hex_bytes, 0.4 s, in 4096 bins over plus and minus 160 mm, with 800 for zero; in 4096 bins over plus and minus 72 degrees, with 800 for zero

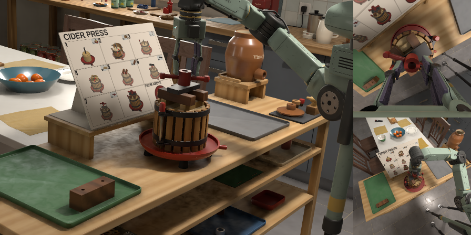R 56 379 1628, -1 100 0, 95 1 32, 46. Base. Camera 657, 2 31 95, 100 -8 0

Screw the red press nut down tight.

7FF8098068017FE2C49D3800800800
